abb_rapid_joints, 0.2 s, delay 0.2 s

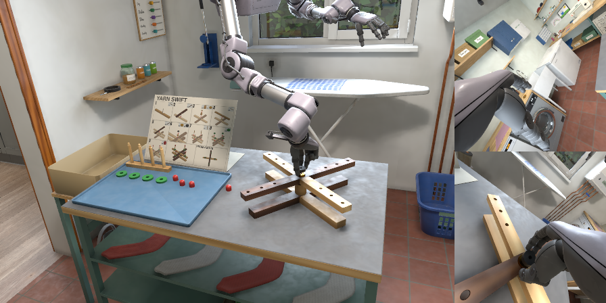R joints 18 23 59 57 -91 -112, 412 -379 120, 2 0 -100, -11 99 0, 40, tips 15 19 124, 23 74 125, 5 74 125, -11 40 66, -27 38 60. L joints -32 61 139 12 -36 27, 419 318 436, 42 2 -91, -80 47 -36, 96, tips 15 12 123, 26 -105 124, 5 -106 125, -16 -106 122, -40 -102 103. Torso joints 730. Base. Camera 886 -1393 691, -56 72 -41, 81 58 -7
T_ROB_R: MoveAbsJ [17.7,23.1,58.5,57.2,-90.9,-112.2], vmax, fine, tool0;
T_ROB_R: g_MoveTo 40.4;
T_ROB_R: Set_thumb [14.9,18.9,124.1];
T_ROB_R: Set_index [22.9,74.3,125.5];
T_ROB_R: Set_middle [5.0,74.3,125.4];
T_ROB_R: Set_ring [-11.3,40.3,65.7];
T_ROB_R: Set_little [-27.1,37.7,59.7];
T_ROB_L: MoveAbsJ [-31.8,60.7,138.7,12.5,-35.7,27.4], vmax, fine, tool0;
T_ROB_L: g_MoveTo 96.0;
T_ROB_L: Set_thumb [15.0,12.0,123.1];
T_ROB_L: Set_index [25.9,-105.4,124.4];
T_ROB_L: Set_middle [5.0,-106.2,125.3];
T_ROB_L: Set_ring [-16.1,-106.3,121.7];
T_ROB_L: Set_little [-39.7,-102.0,103.2];
Set_torso [729.7];
Set_base [0.0,0.0,0.0];

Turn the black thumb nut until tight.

T_ROB_R: MoveAbsJ [31.0,16.7,39.1,37.3,-101.4,-143.5], vmax, fine, tool0;
T_ROB_R: g_MoveTo 40.3;
T_ROB_R: Set_thumb [14.9,18.3,124.2];
T_ROB_R: Set_index [23.3,74.8,125.5];
T_ROB_R: Set_middle [5.0,74.1,125.4];
T_ROB_R: Set_ring [-11.5,40.3,65.8];
T_ROB_R: Set_little [-27.1,37.7,59.8];
T_ROB_L: MoveAbsJ [-31.9,60.9,138.7,12.6,-35.6,27.5], vmax, fine, tool0;
Set_base [0.0,0.1,0.0];
